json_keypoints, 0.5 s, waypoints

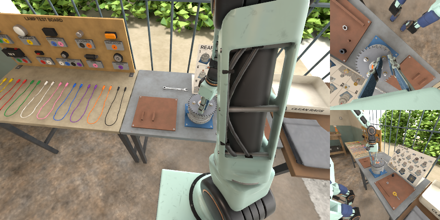R 422 -1 137, 0 1 -100, -82 58 1, 22. Base. Camera -9 143 711, 57 6 -82, 11 -99 0
{"arm": {"points": [422.8, -1.6, 257.2, 439.3, -12.7, 137.1, 405.4, 11.2, 137.4]}, "base": [0.0, 0.0, 0.000]}

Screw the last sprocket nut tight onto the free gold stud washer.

{"arm": {"points": [420.4, -1.7, 258.2, 437.6, 10.2, 138.3, 402.8, -12.6, 138.2]}, "base": [0.0, 0.1, 0.000]}
